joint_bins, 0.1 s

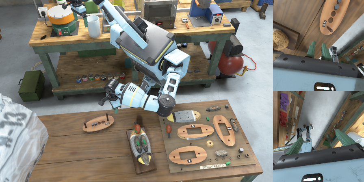R joints 36 130 29 97 -40 114 -153, 308 -392 444, 0 0 -100, 0 -100 0, 110. L joints 120 36 -80 102 94 -100 51, 501 156 143, 1 0 -100, -28 -96 0, 22. Torso joints 396. Base. Camera 965 854 1221, -46 -49 -74, -72 69 -1

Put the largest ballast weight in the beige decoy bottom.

128 128 128 128 128 128 128 255 127 142 128 142 130 128 134 57 129 128 128 128
